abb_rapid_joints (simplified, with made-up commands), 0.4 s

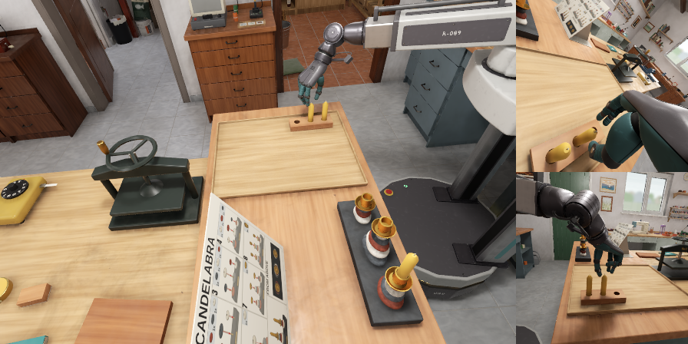R joints 14 83 64 34 -65 -69, 642 -41 927, 0 0 -100, 71 70 0, 37, tips 15 21 122, 23 73 123, 6 73 123, -9 32 78, -18 32 70. Torso joints 697. Base. Camera 650 913 1532, 17 -67 -72, -98 -15 -9
MoveAbsJ [13.9,82.6,64.1,34.2,-65.4,-68.6], v10, fine, tool0;
g_MoveTo 37.0;
Set_thumb [14.7,21.3,121.5];
Set_index [23.4,73.3,123.1];
Set_middle [5.9,73.3,122.8];
Set_ring [-8.6,31.6,78.4];
Set_little [-18.3,32.3,70.3];
Set_torso [697.2];
Set_base [0.0,0.0,0.0];

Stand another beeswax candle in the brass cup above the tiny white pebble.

MoveAbsJ [13.7,78.1,68.2,35.5,-61.6,-71.3], v150, fine, tool0;
g_MoveTo 37.1;
Set_thumb [14.8,20.9,121.6];
Set_index [23.4,72.7,123.3];
Set_middle [5.9,73.7,122.9];
Set_ring [-8.6,31.5,78.0];
Set_little [-18.1,32.4,70.6];
Set_base [-0.2,0.1,0.0];
